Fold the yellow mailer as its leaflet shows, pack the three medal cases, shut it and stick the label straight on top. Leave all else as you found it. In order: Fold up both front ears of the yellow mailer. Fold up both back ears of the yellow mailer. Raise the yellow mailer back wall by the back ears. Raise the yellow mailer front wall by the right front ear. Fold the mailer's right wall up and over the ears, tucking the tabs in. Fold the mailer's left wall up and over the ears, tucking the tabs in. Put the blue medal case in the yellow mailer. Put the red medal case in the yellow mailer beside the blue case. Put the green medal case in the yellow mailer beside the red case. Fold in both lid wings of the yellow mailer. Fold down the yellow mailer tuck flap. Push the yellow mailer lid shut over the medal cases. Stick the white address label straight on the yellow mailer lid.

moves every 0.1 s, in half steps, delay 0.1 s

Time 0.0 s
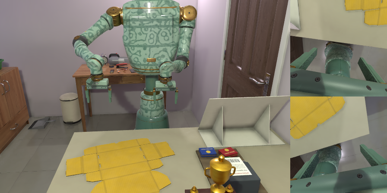C521 R435626546500600500400500504110e401554607 L527635560500600500400500504110e559590624

hold
Le517498492
L500498500e544496477
Le561490464
Le564484460
R500498502 Le563478456
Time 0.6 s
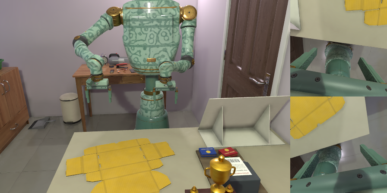C521 R435626546500600500400500504110e401554607 L526635560500600500400500504110e567589620

Le560472452
Le558466451
Le552460450
Le545456450
R500498500500500500460 L500498500500500502460e540452451
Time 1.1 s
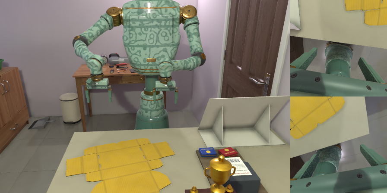C521 R435626546500600500400500504110e401554607 L527635560500600500400500505110e582581607

R513482501500500500460 L509482496500498502460e536456460
R536456504500500498461 L522456490500498502460e535464475
R557432505 L532432486501500504480
R565420505499498496500 L537420483
R569414504 L540414480500500502500
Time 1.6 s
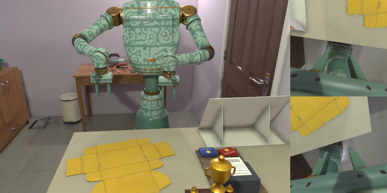C521 R444616546501600500400501503050e401551605 L532625558498600500400498504050e592571598

R569412504501500496500 L542412479500498502500
R571412503501500496500 L542410479501498504500
R571414503 L542410479
R571414505501498496500 L542410479500500502500
R569414506 L542412479500500502500
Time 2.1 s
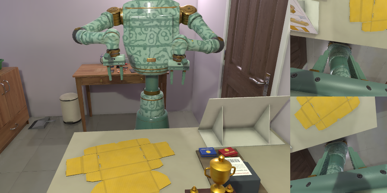C521 R462592547504600499400504503050e406541597 L543601552496600500400496503050e604558593

R559424504501500496500 L539414482500498502500e528450489
R550434502 L539414482500498502500
R533458502 L535424483500500502500
R515482503 L529438485500500502500
L518460491
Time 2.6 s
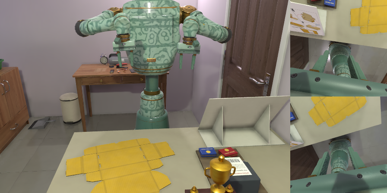C521 R475576547506600500400506503050e413530589 L553581547494600500400494502050e612544590

L507482496
hold
hold
hold
B501497501
B503490505
